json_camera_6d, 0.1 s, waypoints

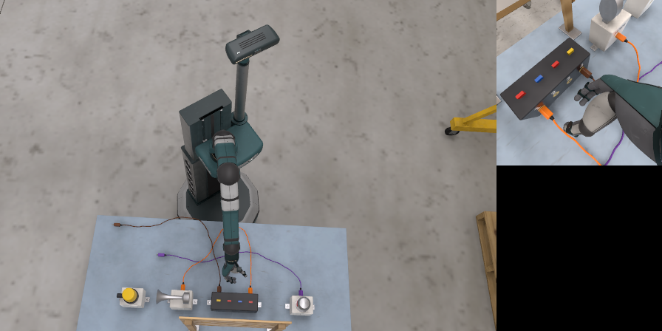R -43 534 2154, 59 55 59, -81 44 39, 48, tips 15 15 124, 24 78 125, 6 78 125. Base. Camera 3116, 5 -41 -91
{"arm": {"position": [-0.043, 0.534, 2.154], "rotation": [0.047, 0.703, -0.710, -0.808, 0.445, 0.387], "gripper": 0.048, "thumb": [0.015, 0.015, 0.124], "index": [0.024, 0.078, 0.125], "middle": [0.006, 0.078, 0.125]}, "base": [0.000, 0.000, 0.000]}

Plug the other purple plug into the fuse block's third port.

{"arm": {"position": [-0.095, 0.505, 2.148], "rotation": [0.245, 0.692, -0.679, -0.804, 0.536, 0.256], "gripper": 0.049, "thumb": [0.016, 0.014, 0.125], "index": [0.024, 0.079, 0.125], "middle": [0.006, 0.079, 0.125]}, "base": [0.000, 0.000, 0.000]}
